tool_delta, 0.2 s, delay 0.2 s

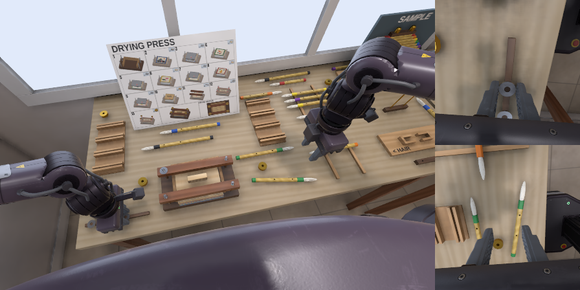R 264 523 297, 0 100 0, 21 0 -98, 40. L -279 657 141, 0 100 0, 20 0 -98, 24. Base. Head -12 59. Camera 1455, 0 86 51, 100 0 0

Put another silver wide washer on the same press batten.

R500500500 L500500491500500500476 B500500500 E501499
